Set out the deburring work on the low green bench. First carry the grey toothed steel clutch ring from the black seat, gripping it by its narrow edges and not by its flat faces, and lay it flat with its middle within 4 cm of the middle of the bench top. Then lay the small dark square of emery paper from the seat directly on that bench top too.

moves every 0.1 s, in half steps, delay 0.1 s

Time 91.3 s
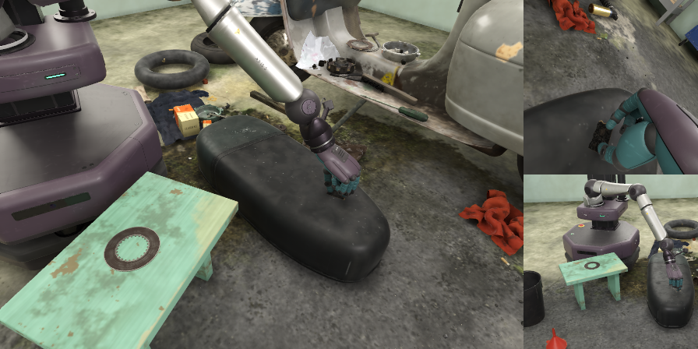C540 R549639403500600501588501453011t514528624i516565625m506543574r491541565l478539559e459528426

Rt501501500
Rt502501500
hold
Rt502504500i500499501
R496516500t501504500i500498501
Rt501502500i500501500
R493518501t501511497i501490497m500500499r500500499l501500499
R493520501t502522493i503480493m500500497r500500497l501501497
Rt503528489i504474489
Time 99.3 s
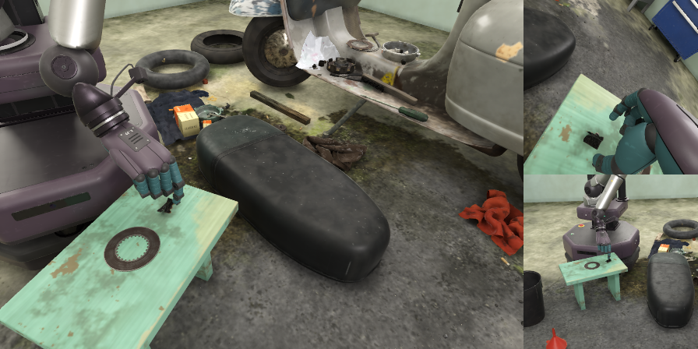C540 R455600364503600497588496453036t515512624i515582625m506543574r490541566l479539560e441479427

R466424521477500465500
R461432521479500466500
R458438524480500468500e493498529
R459446522485500477500e491496522
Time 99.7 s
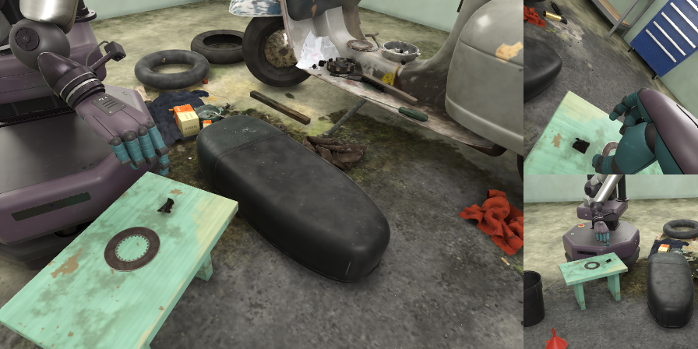C540 R451588367521597486586474455036t515512624i515582625m506543574r490541566l479539560e437477433

R463456522489500485500e486490518
R475472514495500491500e488488508
R486486509
hold
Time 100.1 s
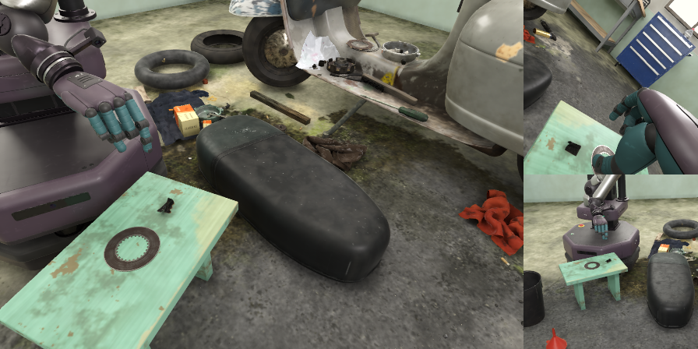C540 R446582370530593480583465457036t515512624i515582625m506543574r490541566l479539560e436475435

R497498501
hold
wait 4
R499500497
hold
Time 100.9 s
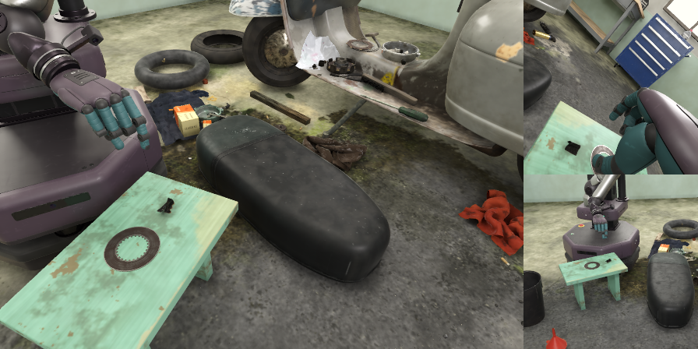C540 R445581370530593480583464457036t515512624i515582625m506543574r490541566l479539560e435475435

hold
hold
hold
hold
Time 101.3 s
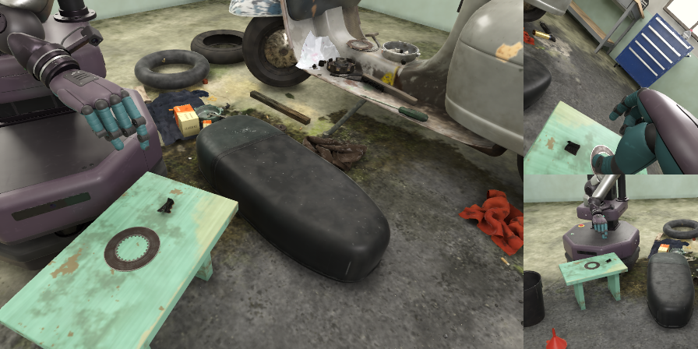C540 R445581370530593480583464457036t515512624i515582625m506543574r490541566l479539560e436475434

hold
hold
hold
hold
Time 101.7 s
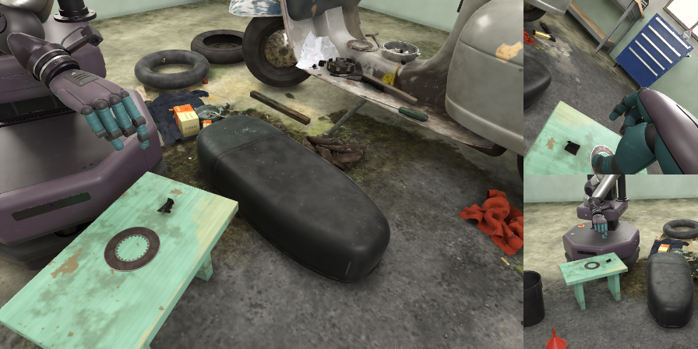C540 R445581370530593480583464457036t515512624i515582625m506543574r490541566l479539560e436475434

hold
hold
hold
hold
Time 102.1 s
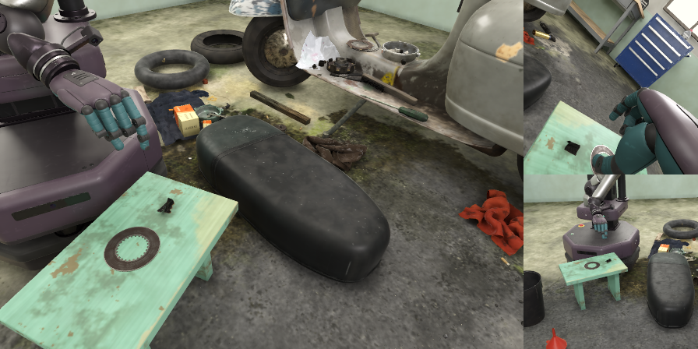C540 R445581370530593480583464457036t515512624i515582625m506543574r490541566l479539560e436475434

done
